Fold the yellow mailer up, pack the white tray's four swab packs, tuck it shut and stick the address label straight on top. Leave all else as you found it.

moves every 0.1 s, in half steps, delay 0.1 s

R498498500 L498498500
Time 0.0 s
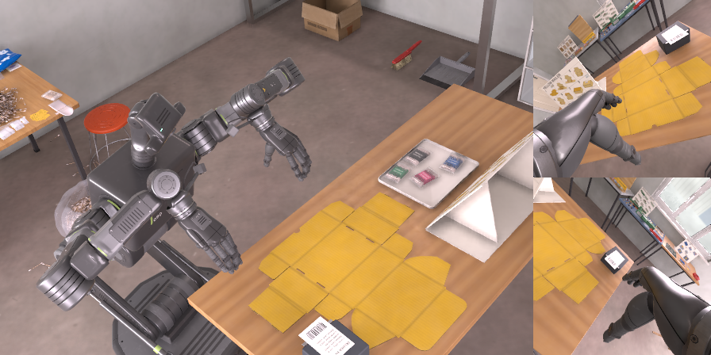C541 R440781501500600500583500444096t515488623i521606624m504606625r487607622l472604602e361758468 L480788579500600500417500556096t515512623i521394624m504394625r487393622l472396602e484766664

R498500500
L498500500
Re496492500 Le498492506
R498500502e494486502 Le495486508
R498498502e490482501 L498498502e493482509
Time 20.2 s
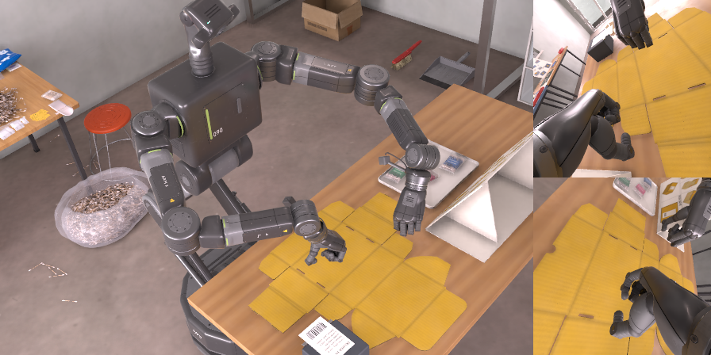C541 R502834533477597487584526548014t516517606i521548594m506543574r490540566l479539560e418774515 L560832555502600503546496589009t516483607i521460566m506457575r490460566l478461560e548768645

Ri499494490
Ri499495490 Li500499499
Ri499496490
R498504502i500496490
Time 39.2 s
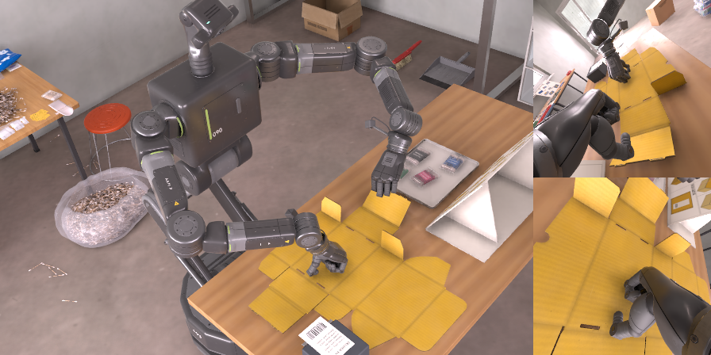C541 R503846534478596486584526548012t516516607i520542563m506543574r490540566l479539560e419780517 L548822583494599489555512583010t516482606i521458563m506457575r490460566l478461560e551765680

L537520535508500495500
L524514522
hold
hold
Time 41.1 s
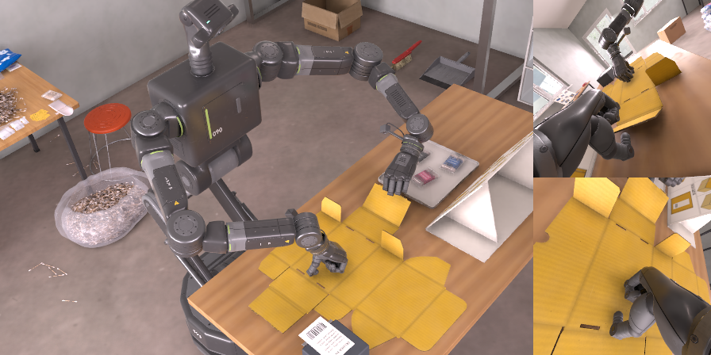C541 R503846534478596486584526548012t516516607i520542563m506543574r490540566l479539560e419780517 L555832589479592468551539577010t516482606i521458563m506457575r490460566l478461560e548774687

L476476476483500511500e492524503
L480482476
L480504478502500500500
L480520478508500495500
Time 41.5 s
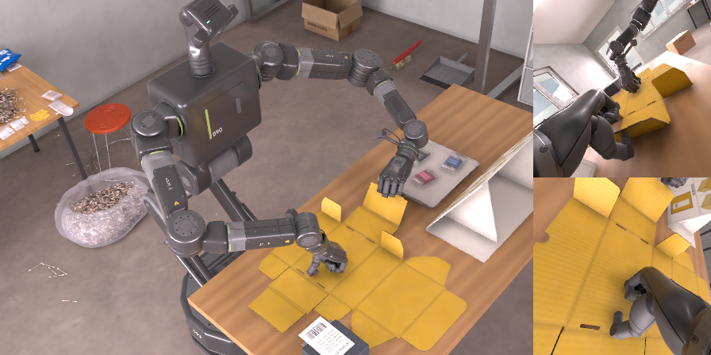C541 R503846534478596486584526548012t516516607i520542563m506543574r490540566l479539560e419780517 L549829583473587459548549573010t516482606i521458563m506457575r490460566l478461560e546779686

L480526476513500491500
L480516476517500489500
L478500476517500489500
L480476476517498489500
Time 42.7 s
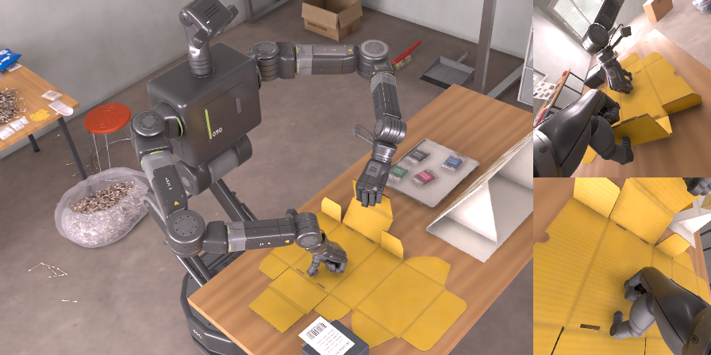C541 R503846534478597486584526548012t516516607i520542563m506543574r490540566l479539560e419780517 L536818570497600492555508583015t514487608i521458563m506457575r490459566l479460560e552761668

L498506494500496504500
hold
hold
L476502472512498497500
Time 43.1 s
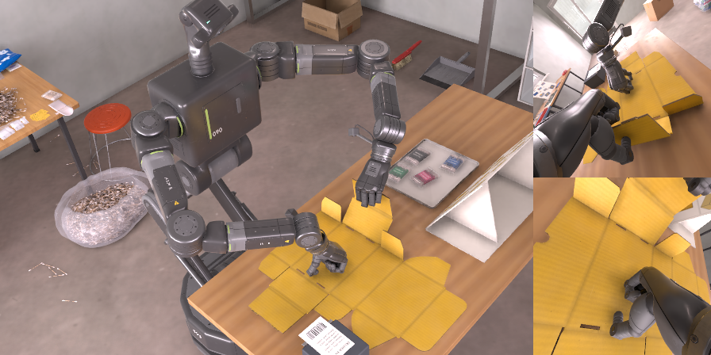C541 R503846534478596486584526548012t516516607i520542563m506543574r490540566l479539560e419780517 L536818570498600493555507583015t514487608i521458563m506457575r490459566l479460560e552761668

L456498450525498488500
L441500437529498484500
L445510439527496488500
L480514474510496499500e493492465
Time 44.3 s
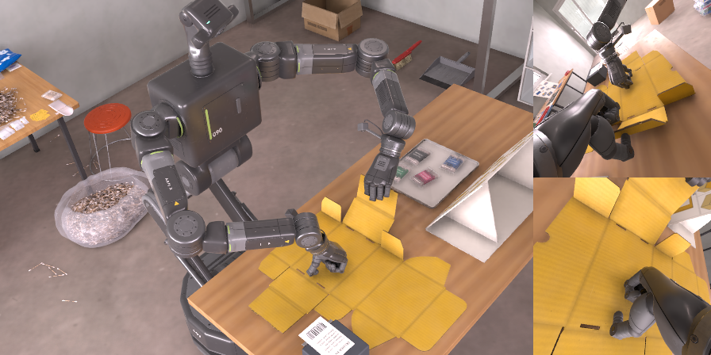C541 R503846534478596486584526548011t516516607i520542563m506543574r490540566l479539560e419780517 L543819577494599490554512583011t516483607i521458563m506457575r490460566l479461560e552763674

L543526541504500498500
L539524537508500497500
L537522535508500495500
L524512522
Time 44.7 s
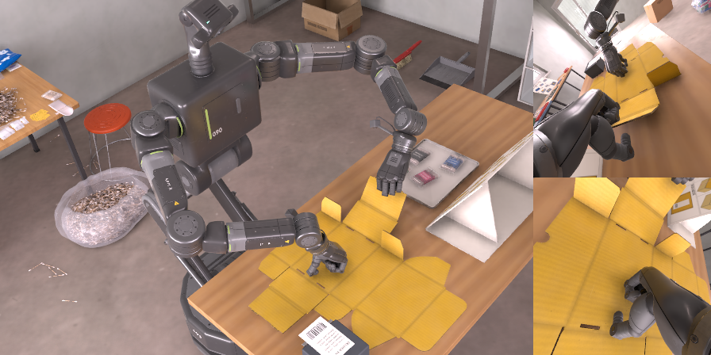C541 R503846534478596486584526548011t516516607i520542563m506543574r490540566l479539560e419780517 L553825587495600492555509583011t516483607i521458563m506457575r490460566l479461560e551765681

hold
L500500498502500500500
L500500498
hold
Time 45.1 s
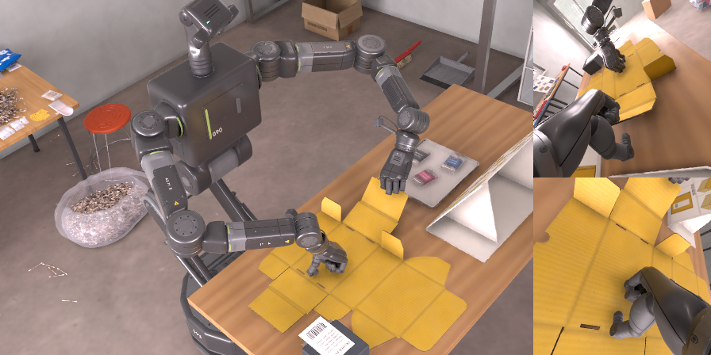C541 R503846534478597486584526548011t516516607i520542563m506543574r490540566l479539560e419780517 L555826589496600494555507583011t516483607i521458563m506457575r490460566l479461560e551765682

L500492496
L499456490506498496500
L494422479513496493500
L469432455515496491500e509458459
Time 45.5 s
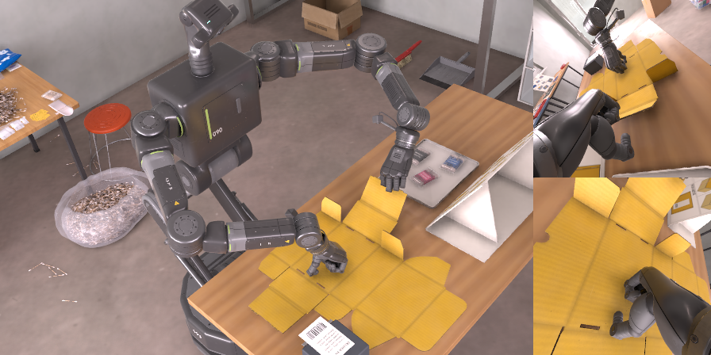C541 R503846534478596486584526548012t516516607i520542563m506543574r490540566l479539560e419780517 L555820588498600497554504584011t516483607i521458563m506457575r490460566l479461560e551763682

L441462433515496491500e509466435
L426488422515496491500e504476420
L424500420513496491500e501482414
L428516422513496491500e495488407
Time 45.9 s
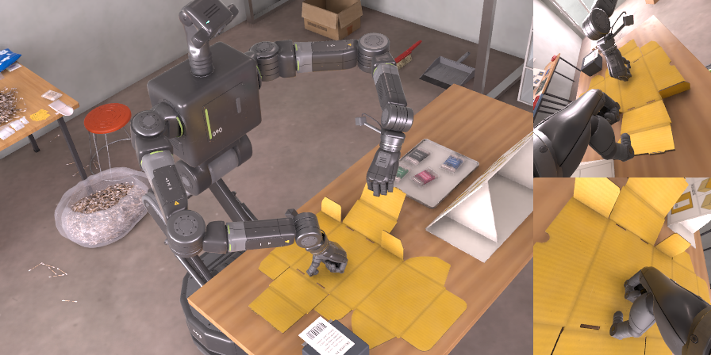C541 R503846534478596486584526548011t516516607i520542563m506543574r490540566l479539560e419780517 L543813575505600507551491585011t516483607i521458563m506457575r490460566l479461560e553756669

L430532424515498493500e488498399
L440546427513498493500e480504398
R494514500 L447564434513500491500
R495478492504500498500 L462578451511500493500
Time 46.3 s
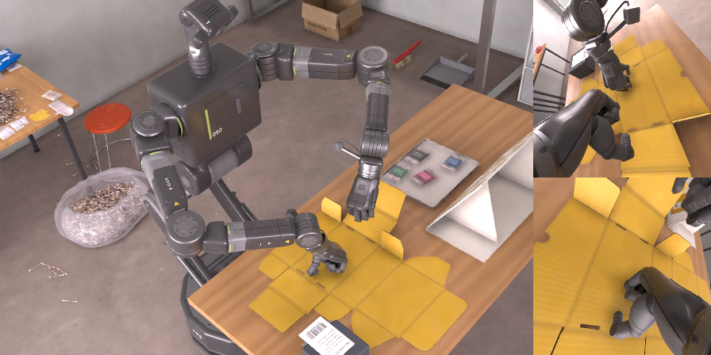C541 R503846534478597486584526548011t516516607i520542563m506543574r490540566l479539560e419780517 L529821560510598518549480585011t516483607i521458563m506457575r490460566l479461560e550755648

R494442475504500494500 L474584468506500494500
R495434441507504487500 L487584487
R489456413510508481500 L492580499e487540483
R486482393512512479500 L498564504500500500500
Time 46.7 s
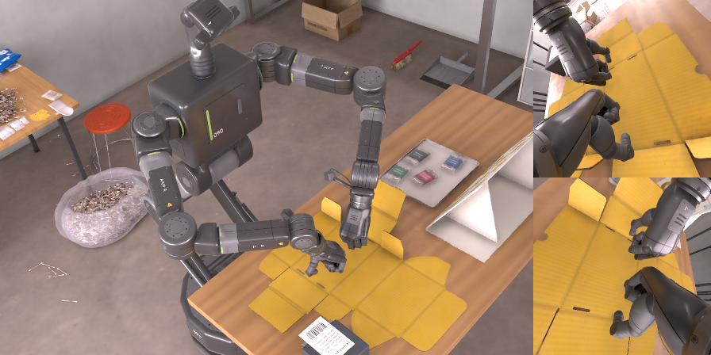C541 R502837526484598491586519547011t516517606i520542563m506543574r490540566l479539560e415777515 L525839554513597523548474584011t516483607i521458563m506457575r490460566l479461560e545763635

R487498391512512479500 L500546502
R484524394510514481500 L500536500
R483540408507516485500 L500526500
R486532445503512492500 L500526504
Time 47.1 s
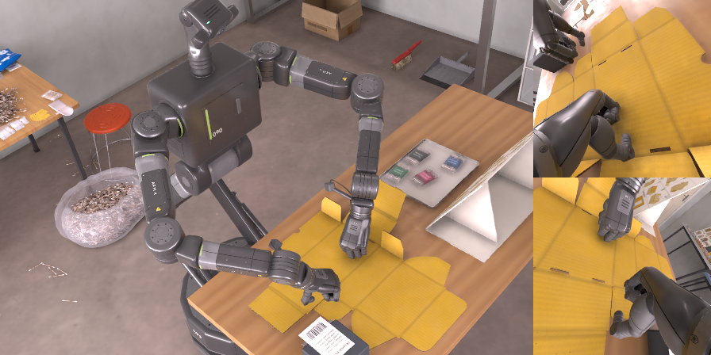C541 R499839503498600499592502539011t516517606i520542563m506543574r490540566l479539560e407780514 L525847553513597522548474584011t517484607i521458563m506457574r490460566l479461560e544768634

R497512482
hold
hold
hold
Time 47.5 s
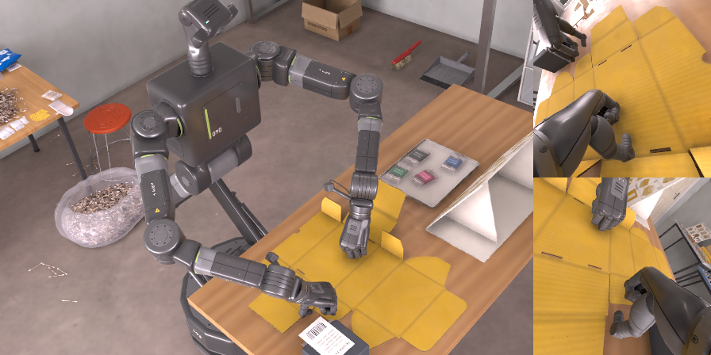C541 R498842499500600500593500536011t516517606i520542563m506543574r490540566l479539560e406782515 L525847553514596522548474584011t517484607i521458563m506457574r490460566l479461560e543768633

hold
R502500496
R504502496
hold
hold
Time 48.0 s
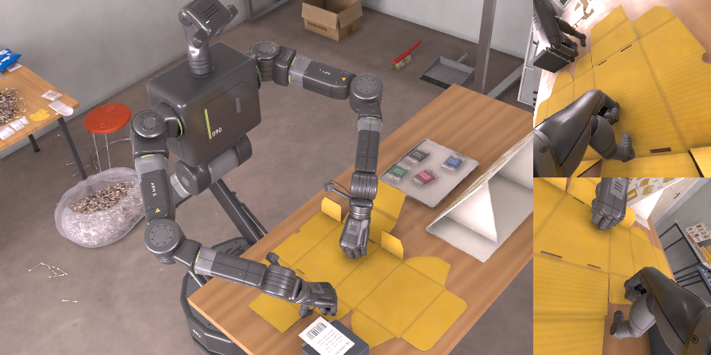C541 R498842498500600500593500536011t516517606i520542563m506543574r490540566l479539560e407782515 L525847553514596522548474584012t517484607i521458563m506457574r490460566l479461560e543768633

R502500498
hold
R504506502
R508522507
R511528509
R515516511
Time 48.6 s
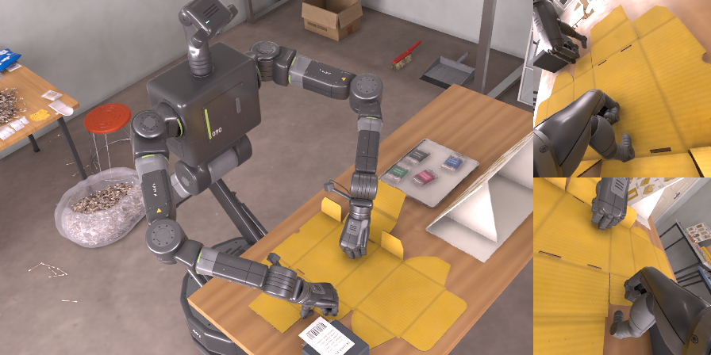C541 R499844499500600500593500536011t516517606i520542563m506543574r490540566l479539560e408783515 L525847553514596522548474584012t517484607i521458563m506457574r490460566l479461560e543768633

R515504513e508496501
R515504513
R511500509505500492500
R507492509510500479500
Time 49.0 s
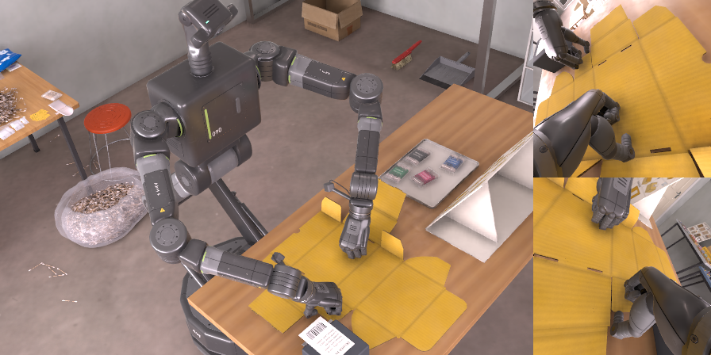C541 R502846501500600499593500536012t516516607i520542563m506543574r490540566l479539560e410784516 L525847553514596522548474584012t517484607i521458563m506457574r490460566l479461560e543768633

R506486506512500469500
R504482504515500465500
R504482504515500463500
R504482504515500463500
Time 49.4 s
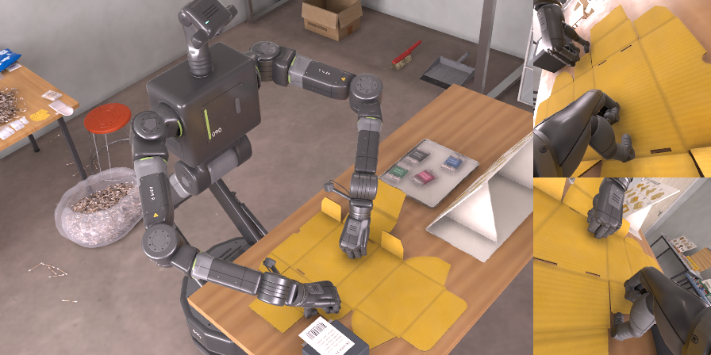C541 R502843502518598507592480535013t514515608i520542563m506543574r490540566l479539560e403788517 L525847553514596523548473584012t517485607i521458563m507457574r490460566l479461560e543768633

R504482506515500463500
R506482506515500463500
R508480507512500469500
R513474513
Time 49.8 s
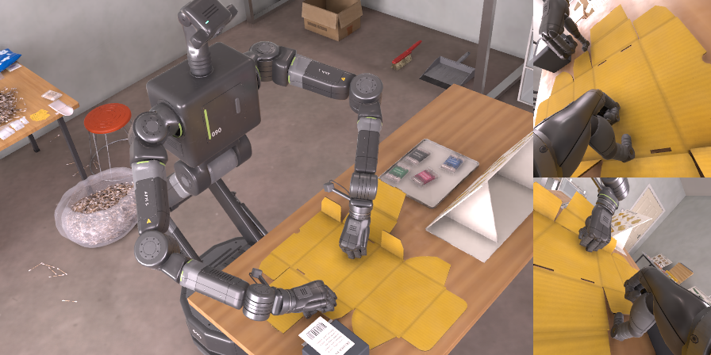C541 R502839502543589516583454532013t514515607i520542563m506543574r490540566l479539560e397796520 L525847553514596523548473584012t517485607i521458563m507457574r490460566l479461560e543768633

R519470518e496492494
R521472520502498498500
R522480522
R526482524
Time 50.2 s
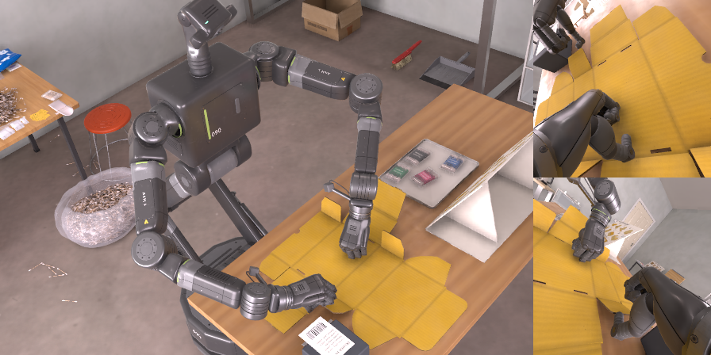C541 R504833503549585518579447531012t515516607i520542563m506543574r490540566l479539560e395796520 L525847553514596522548473584012t517485607i521458563m507457574r490460566l479461560e543768633

R526486524
hold
hold
hold
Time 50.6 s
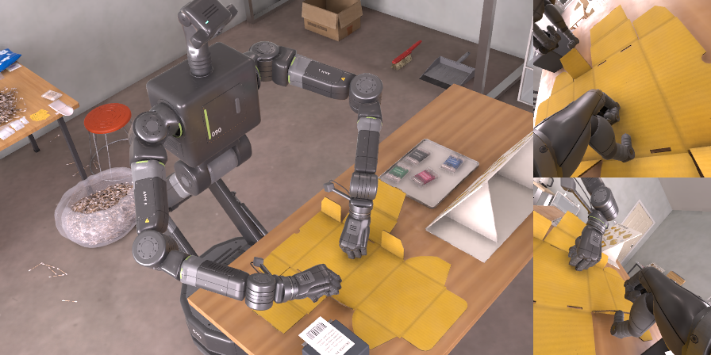C541 R507828506549585519579447531010t515518606i520542563m506543574r490540566l479539560e397795519 L525847553514596522548474584012t516484607i521458563m507457574r490460566l479461560e543768633

R523504514500488500500
R538498525500478500500
R546504532498482504500
R540516531495492512500
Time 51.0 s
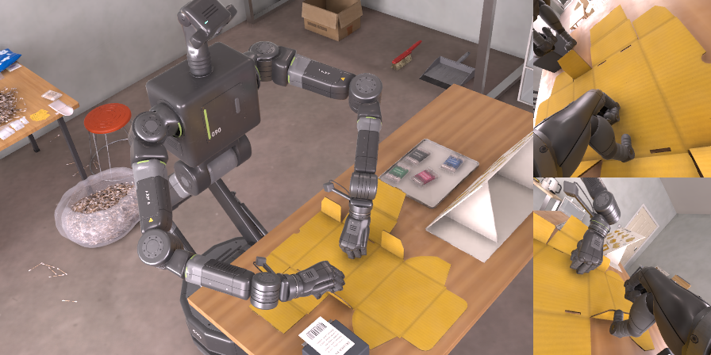C541 R510826509548585523576447537009t517518606i520542563m506543574r490540566l479539560e402794519 L525847553514596522548474584012t516484607i521458563m507457574r490460566l479461560e543768633

R532528527493498517500
R525520520488500521500
R523522520486500523500e529472492
R523524518486502523500e535470495
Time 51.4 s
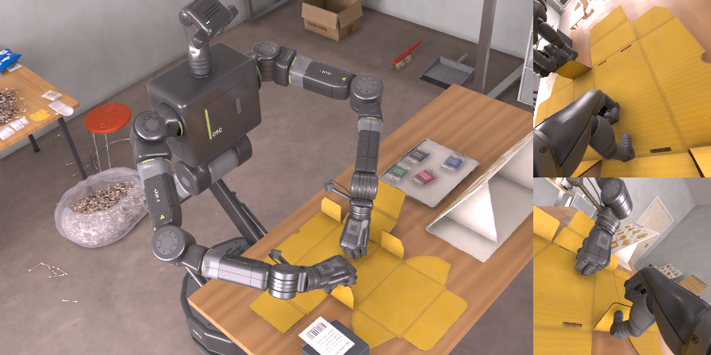C541 R516831514536591519581459542011t516517606i520542563m506543574r490540566l479539560e410791519 L525847553514596522548474584012t517484607i521458563m506457574r490460566l479461560e543768633

R521528518488502523500
R521530518488500521500
R517532515493500515500
R513530511495500508500
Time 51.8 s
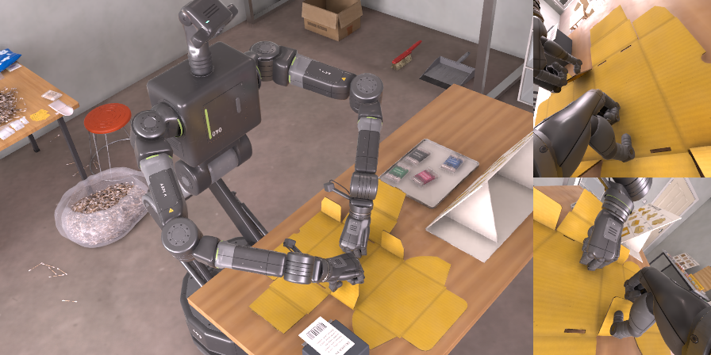C541 R520837518521597510586477545011t516517606i520542563m506543574r490540566l479539560e417786519 L525847553514596522548474584012t517484607i521458563m506457574r490460566l479461560e543768633

R511532509498500504500
R509530507498500504500
R506520504
R502508500
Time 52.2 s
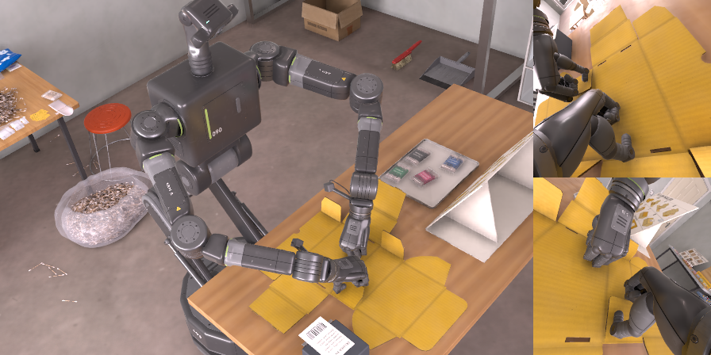C541 R522842520516598508587482545010t516517606i520542563m506543574r490540566l479539560e421787522 L525847553514596522548474584012t517484607i521458563m506457574r490460566l479461560e543768633

R496490496
R489470487
R480456476502500496500
R470456468504500494500
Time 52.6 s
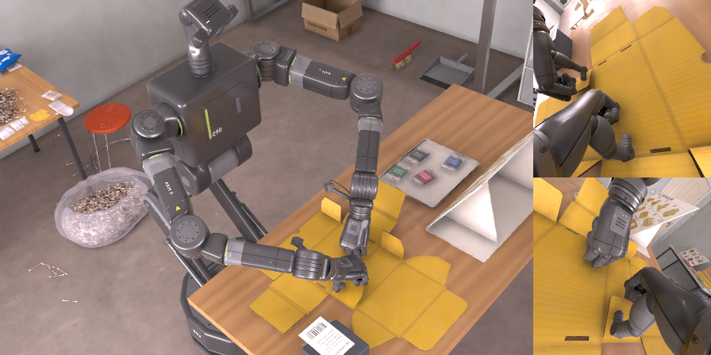C541 R521840519515599507587483546010t516517606i520542563m506543574r490540566l479539560e420786520 L525847553514596522548474584012t517484607i521458563m506457574r490460566l479461560e543768633

R463466461500500504500
R459474455493500515500e484462479
R456470452493500515500
R449464454
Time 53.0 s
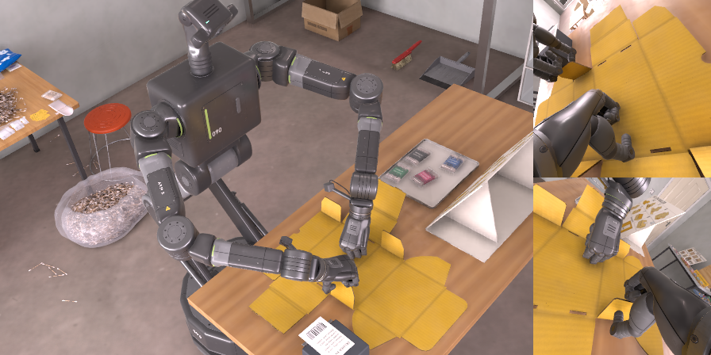C541 R513832512513599506588486546011t516517606i520542563m506543574r490540566l479539560e414781516 L525847553514596522548474584012t517484607i521458563m506457574r490460566l479461560e543768633

R427480478495500510500
R405504507493500513500
R401522532495500514500
R408532547497500510500e410496493
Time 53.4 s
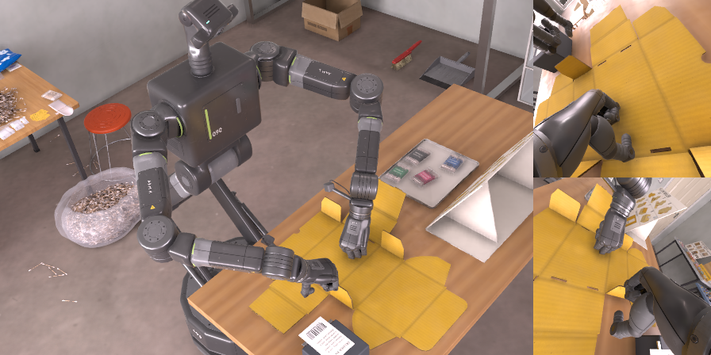C541 R498828507505600502589495546011t516517606i520542563m506543574r490540566l479539560e401777512 L525847553514596522548474584012t517484607i521458563m506457574r490460566l479461560e543768633

R417538562e414498499
R420544570
R424546572
R433544567
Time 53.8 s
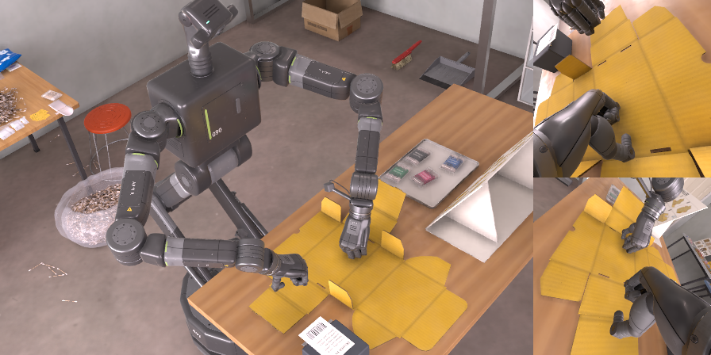C541 R478836519501600500589499546011t516517606i520542563m506543574r490540566l479539560e382777512 L525847553514596522548474584012t517484607i521458563m506457574r490460566l479461560e543768633

R456544555
R485538535
R506524521
R515510517
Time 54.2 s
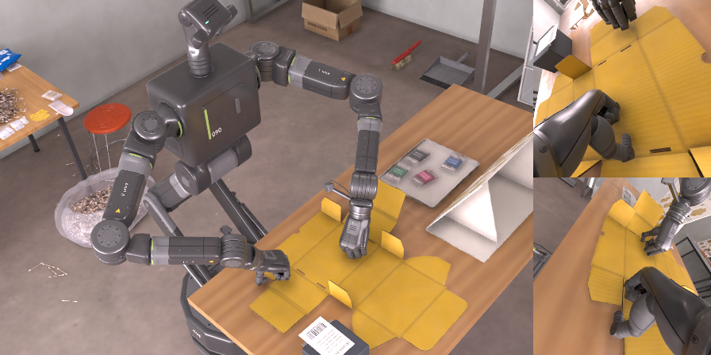C541 R468845531501600500589499546011t516517606i520542563m506543574r490540566l479539560e373779514 L525847553514596522548474584012t516484607i521458563m507457574r490460566l479461560e543768633

R515504513
R513502511
R511496509507498487500
R508488507516498473500
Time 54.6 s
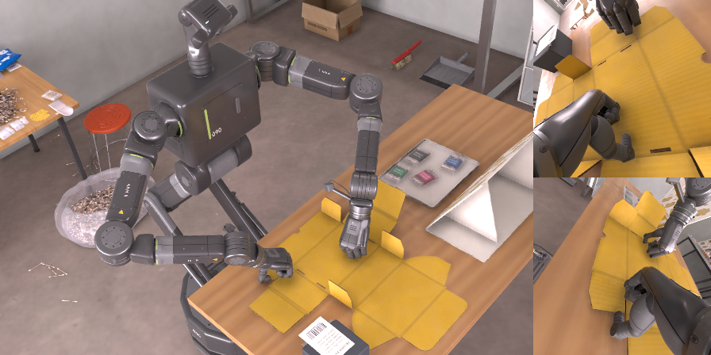C541 R470845533500600500589500546012t515516607i520542563m506543574r490540566l479539560e375780514 L525847553514596522548474584012t516484607i521458563m507457574r490460566l479461560e543768633

R506484504519500467500
R506482500519500465500
R506482500519500465500
R506482500519500465500
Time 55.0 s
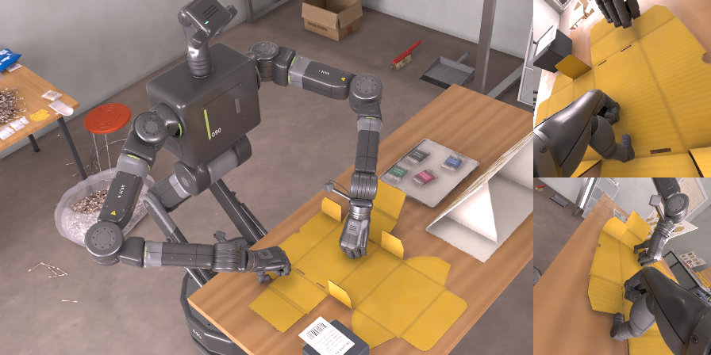C541 R471843534521597511586476545014t515514608i520542563m506543574r490540566l479539560e367782517 L525847553514596522548473584012t516485607i521458563m507457574r490460566l479461560e543768633

R506482500519502465500
R508482503519502467500e476530524
R511476507512500477500
R517470511
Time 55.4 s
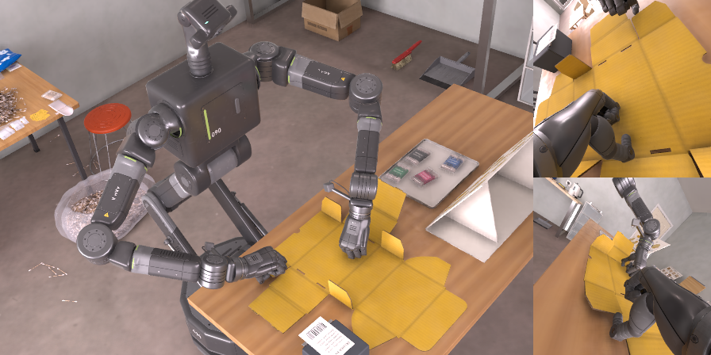C541 R470839534543587523577451540014t516514607i520542563m506543574r490540566l479539560e360787522 L525847553514596522548473584012t516485607i521458563m507457574r490460566l479461560e543768633

R523470516
R525476518
R528478522
R530482522
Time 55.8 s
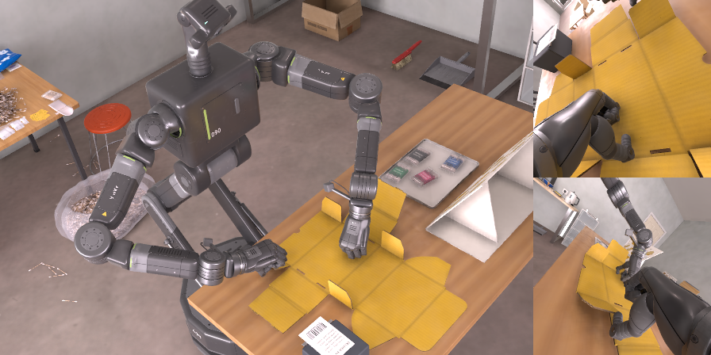C541 R472832536547585524575448540013t516515607i520542563m506543574r490540566l479539560e360786521 L525847553514596522548474584012t516485607i521458563m507457574r490460566l479461560e543768633

R525492518
hold
hold
hold
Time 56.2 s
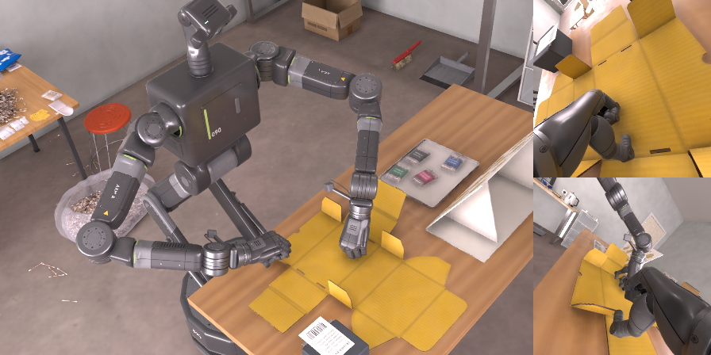C541 R475828539547585524575448540010t517518606i520542563m506543574r490540566l479539560e361785520 L525847553514596522548474584012t516484607i521458563m507457574r490460566l479461560e543768633

R521502516502502498500
R534498529502502500500
R540504533498500504500
R538514531495500510500
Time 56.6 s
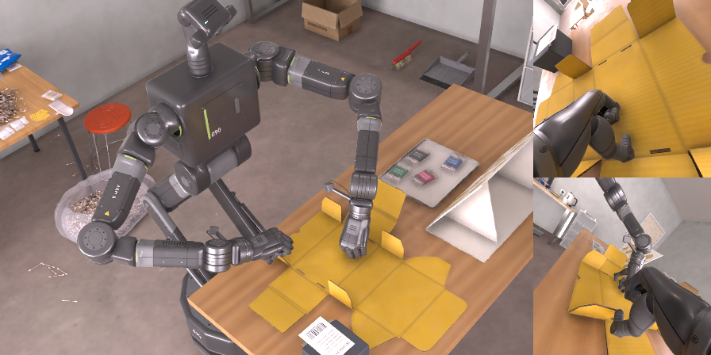C541 R478827541547585524576448539008t516520606i520542563m506543574r490540566l479539560e363785519 L525847553514596522548474584012t516484607i521458563m507457574r490460566l479461560e543768633

R532526525493500517500e548478476
R528522520490500521500
R525522518486500523500
R525526520486500523500
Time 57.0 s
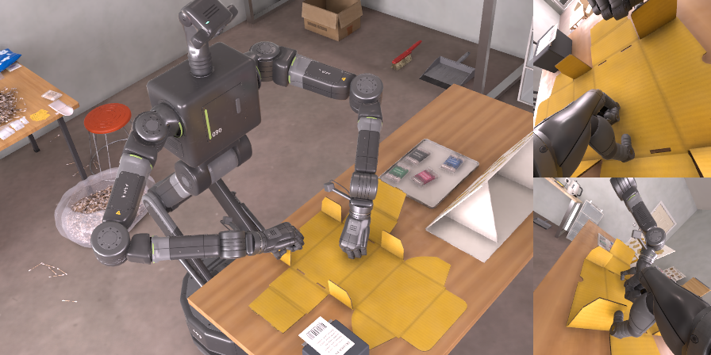C541 R483831547536591519581459542011t516517606i520542563m506543574r490540566l479539560e373781515 L525847553514596522548474584012t516484607i521458563m506457574r490460566l479461560e543768633

R523528518488500523500
R521528516490502521500
R519530514493502515500
R515530509495500508500
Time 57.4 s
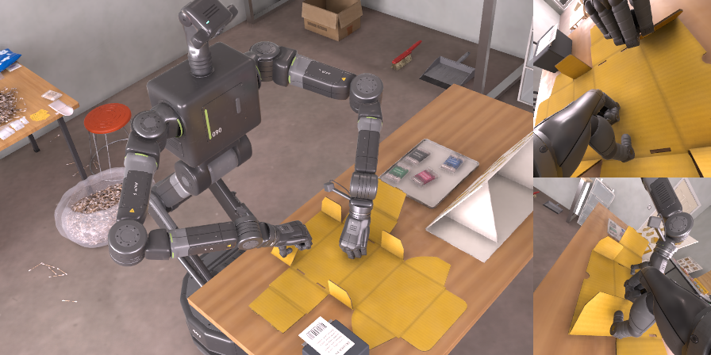C541 R487837551521597511586477544011t516517606i520542563m506543574r490540566l479539560e385778512 L525847553514596522548474584012t516484607i521458563m506457574r490460566l479461560e543768633

R511530507498500504500
R509528507498500504500
R508520505
R502508500
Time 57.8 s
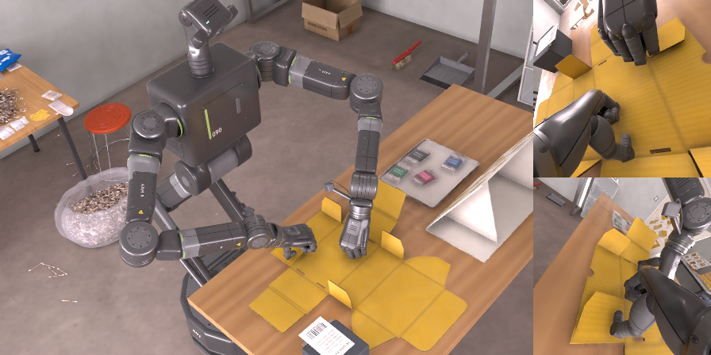C541 R489842553516598508588482545011t516517606i520542563m506543574r490540566l479539560e390781513 L525847553514596522548474584012t516484607i521458563m506457574r490460566l479461560e543768633

R496490496e494488496
R491472487e483476493
R482456476502500496500
R472456468502500494500
